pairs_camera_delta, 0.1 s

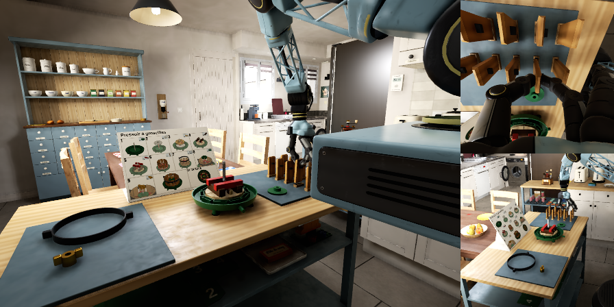R 302 31 1015, 4 99 15, 53 11 -84, 3, tips 0 -13 175, 30 106 170, 0 13 177, -30 106 170. Camera 360, -2 -98 -19

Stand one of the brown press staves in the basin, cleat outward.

position x=-8 y=-19 z=-6 rotation rx=-0.1 ry=-6.9 rz=-1.4 grip=-3 thumb thumb_x=+0 thumb_y=+28 thumb_z=-17 index index_x=+0 index_y=-8 index_z=+5 middle middle_x=+0 middle_y=-43 middle_z=-28 ring ring_x=+0 ring_y=-8 ring_z=+5
